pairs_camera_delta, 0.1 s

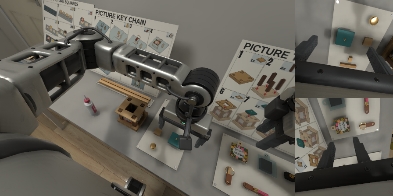R 294 98 334, 0 64 77, -49 67 -56, 40. L 100 114 415, 0 64 77, -86 -40 33, 110. Base. Head 25 50. Camera 460, 0 -64 -77

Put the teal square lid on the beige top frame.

R: position x=+0 y=+0 z=+0 | L: position x=+0 y=+4 z=+5 rotation rx=+0.0 ry=+0.3 rz=-0.2 | base forward=+0 left=+0 turn_left=+0.0 | head pan=-0.1 tilt=+0.0
